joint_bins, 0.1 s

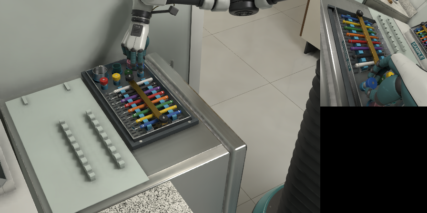R joints 31 55 64 80 -82 -61, 473 -559 49, 3 1 -100, 76 64 3, 18, tips 15 30 124, 24 63 125, 6 63 125, -10 43 56, -22 42 51. Torso joints 344. Base. Camera 1054 452 901, -41 -63 -67, -83 55 -1

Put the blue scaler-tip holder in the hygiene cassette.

128 128 127 128 128 127 8 128 128 128 128 128 128 128 128 128 128 128 128 128 128 128 128 128 128 128
